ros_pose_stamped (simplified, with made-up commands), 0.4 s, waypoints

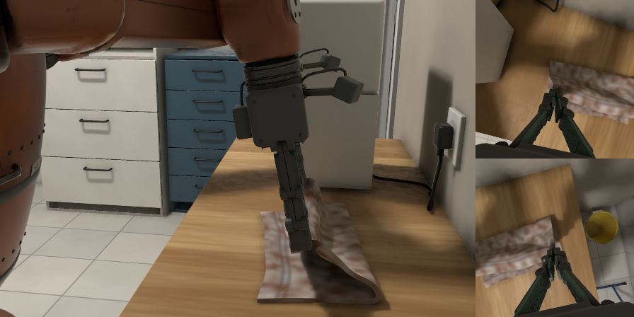R 673 -102 804, 18 1 -98, 4 -100 0, 3. L 660 134 804, 18 1 -98, 4 -100 0, 3. Camera 687 -682 1064, -15 95 -28, 99 15 0
right_pose: {position: {x: 0.6729, y: -0.1023, z: 0.8038}, orientation: {x: -0.995, y: -0.021, z: -0.093, w: 0.002}}
right_gripper: {position: 0.0032}
left_pose: {position: {x: 0.6597, y: 0.1345, z: 0.8042}, orientation: {x: -0.996, y: -0.021, z: -0.092, w: 0.002}}
left_gripper: {position: 0.0028}

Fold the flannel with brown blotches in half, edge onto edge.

right_pose: {position: {x: 0.6707, y: -0.1031, z: 0.8028}, orientation: {x: -0.996, y: -0.021, z: -0.086, w: 0.002}}
right_gripper: {position: 0.0000}
left_pose: {position: {x: 0.6574, y: 0.1344, z: 0.8031}, orientation: {x: -0.996, y: -0.021, z: -0.086, w: 0.003}}
left_gripper: {position: 0.0003}
